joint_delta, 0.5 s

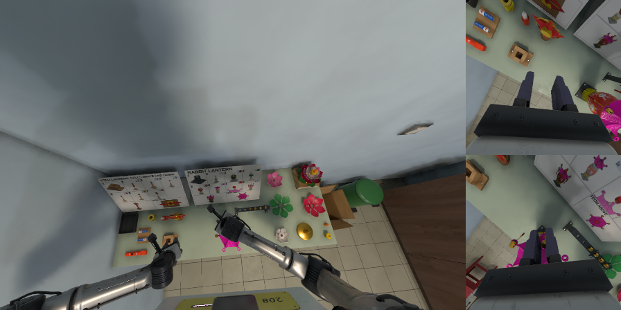R joints -3 12 -60 103 2 -70 4, 236 51 233, 21 31 -93, 83 -56 0, 12. L joints -6 57 -75 122 -18 -73 -69, 147 280 239, 38 16 -91, 39 -92 0, 34. Torso joints 732. Base. Camera 219 -4 1057, 40 -2 -91, -6 -100 0

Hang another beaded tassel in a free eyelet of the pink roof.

R499495499448497550499514 B500500500
